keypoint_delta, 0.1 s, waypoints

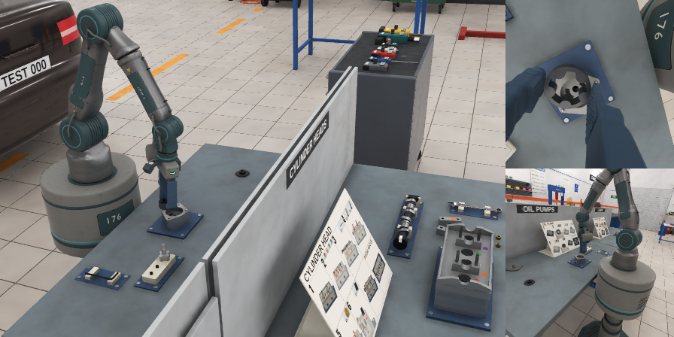R -330 962 1659, -15 99 5, -45 -11 89, 56. Base. Camera 1076, -2 46 89, 100 4 0

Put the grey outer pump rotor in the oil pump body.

R513511523499499511510501496 B501500500
